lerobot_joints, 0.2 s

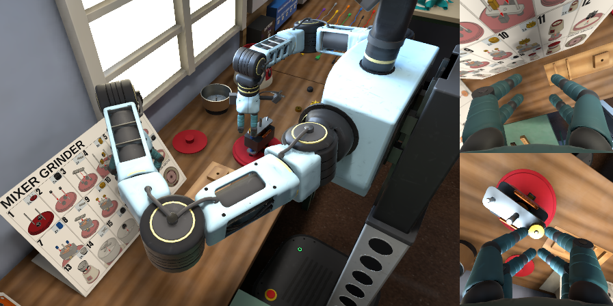R joints 75 20 -81 113 -101 99 148, 355 2 134, 0 0 -100, -55 84 0, 24, tips 19 -20 131, 19 20 131, -19 9 128, -19 -8 128. L joints 81 77 -71 110 -89 100 -70, 426 358 200, -1 0 -100, -23 -97 0, 43, tips 19 30 131, 19 -30 131, -19 -29 131, -19 30 131. Torso joints 669. Base. Camera -68 674 815, 42 -57 -70, -81 -58 0
{"right_j1.pos": 75.3, "right_j2.pos": 19.5, "right_j3.pos": -80.8, "right_j4.pos": 112.6, "right_j5.pos": -101.3, "right_j6.pos": 98.9, "right_j7.pos": 147.7, "right_grip.pos": 21, "right_thumb_x.pos": 18.7, "right_thumb_y.pos": -19.9, "right_thumb_z.pos": 130.7, "right_index_x.pos": 18.6, "right_index_y.pos": 20.0, "right_index_z.pos": 131.1, "right_middle_x.pos": -18.6, "right_middle_y.pos": 9.3, "right_middle_z.pos": 127.6, "right_ring_x.pos": -18.6, "right_ring_y.pos": -7.9, "right_ring_z.pos": 127.5, "left_j1.pos": 80.5, "left_j2.pos": 76.9, "left_j3.pos": -71.4, "left_j4.pos": 110.2, "left_j5.pos": -88.5, "left_j6.pos": 99.8, "left_j7.pos": -70.3, "left_grip.pos": 39, "left_thumb_x.pos": 18.7, "left_thumb_y.pos": 29.7, "left_thumb_z.pos": 131.2, "left_index_x.pos": 18.6, "left_index_y.pos": -29.6, "left_index_z.pos": 131.1, "left_middle_x.pos": -18.6, "left_middle_y.pos": -29.4, "left_middle_z.pos": 130.7, "left_ring_x.pos": -18.6, "left_ring_y.pos": 29.6, "left_ring_z.pos": 130.9, "t1.pos": 668.7, "forward.pos": 0.0, "left.pos": 0.0, "turn_left.pos": 0.0}

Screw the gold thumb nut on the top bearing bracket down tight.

{"right_j1.pos": 77.3, "right_j2.pos": 18.2, "right_j3.pos": -82.7, "right_j4.pos": 112.9, "right_j5.pos": -99.9, "right_j6.pos": 97.6, "right_j7.pos": 114.4, "right_grip.pos": 26, "right_thumb_x.pos": 18.5, "right_thumb_y.pos": -22.2, "right_thumb_z.pos": 130.8, "right_index_x.pos": 18.6, "right_index_y.pos": 22.5, "right_index_z.pos": 131.2, "right_middle_x.pos": -18.6, "right_middle_y.pos": 15.3, "right_middle_z.pos": 128.6, "right_ring_x.pos": -18.6, "right_ring_y.pos": -13.9, "right_ring_z.pos": 128.5, "left_j1.pos": 80.5, "left_j2.pos": 76.9, "left_j3.pos": -71.4, "left_j4.pos": 110.2, "left_j5.pos": -88.5, "left_j6.pos": 99.9, "left_j7.pos": -70.3, "left_grip.pos": 39, "left_thumb_x.pos": 18.7, "left_thumb_y.pos": 29.9, "left_thumb_z.pos": 131.2, "left_index_x.pos": 18.6, "left_index_y.pos": -29.9, "left_index_z.pos": 131.1, "left_middle_x.pos": -18.6, "left_middle_y.pos": -28.9, "left_middle_z.pos": 130.7, "left_ring_x.pos": -18.6, "left_ring_y.pos": 29.8, "left_ring_z.pos": 130.9, "t1.pos": 668.6, "forward.pos": -0.1, "left.pos": -0.1, "turn_left.pos": 0.0}
